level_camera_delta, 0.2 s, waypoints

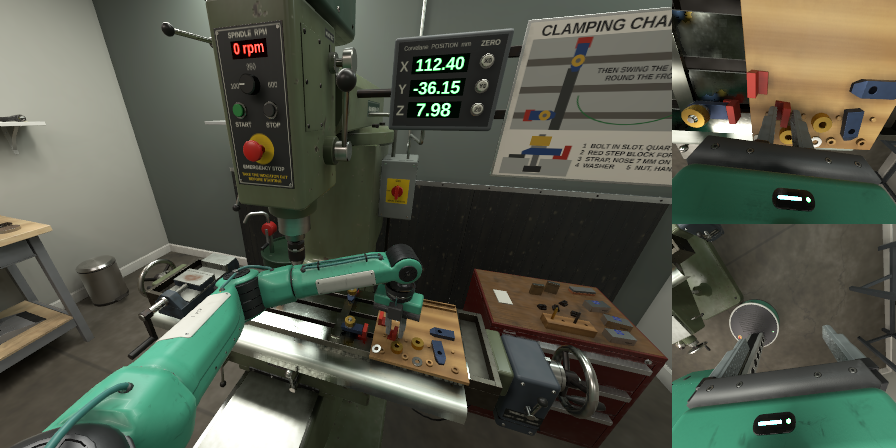R 538 171 -31, 0 100 0, 85 0 -53, 110. L 153 519 476, 1 100 1, 91 -1 -41, 21. Base. Head 32 24. Camera 551, 0 41 91, 100 0 0

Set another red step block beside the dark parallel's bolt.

R500500500500500500500 L500500500500500500479 B500501500
